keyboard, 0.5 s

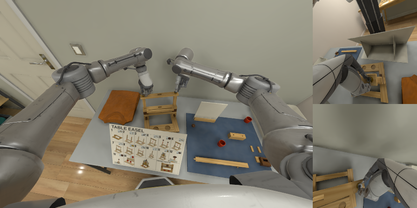R 142 552 554, -25 87 -43, 55 50 67, 9, tips 15 32 135, 16 67 136, 7 47 80, -11 43 71. L -81 551 526, -13 98 11, -59 -17 79, 8, tips 16 -34 135, 16 -68 136, 7 -47 80, -11 -43 71. Base. Camera 824, 0 79 62, 100 0 0

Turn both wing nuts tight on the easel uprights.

R> k1 e17 l3 thumb 0 1 -1 index 0 1 -1 L> x2 thumb -1 1 -1
